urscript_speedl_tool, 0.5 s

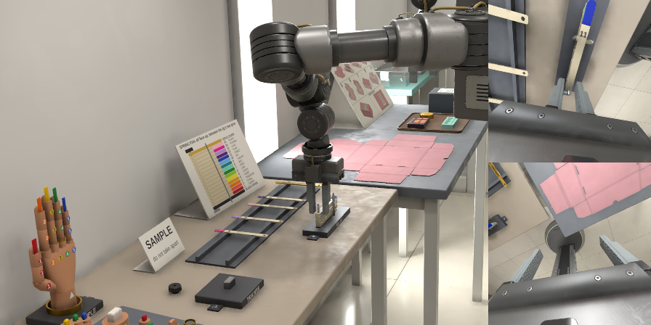R 456 369 2036, 0 100 0, 61 0 79, 110. L 140 607 1692, 0 100 0, 91 0 -41, 21. Camera 665, -2 28 96, 100 6 0

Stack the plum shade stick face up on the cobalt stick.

speedl(in_tool([0.000, 0.000, 0.000, 0.00, 0.00, 0.00]), a=5) # right
rq_move(0) # right
speedl(in_tool([0.000, 0.000, -0.034, 0.00, 0.00, -0.23]), a=5) # left
rq_move(206) # left
